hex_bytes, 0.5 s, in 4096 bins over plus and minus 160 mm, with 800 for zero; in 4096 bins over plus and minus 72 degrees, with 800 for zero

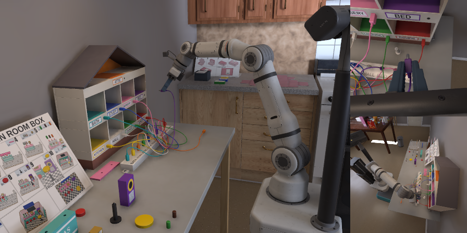R -64 333 1488, -57 82 7, 14 1 99, 11. Base. Camera 562, -1 31 95, 100 3 0

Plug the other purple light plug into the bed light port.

9B9990B117607F68E3FFF800800800
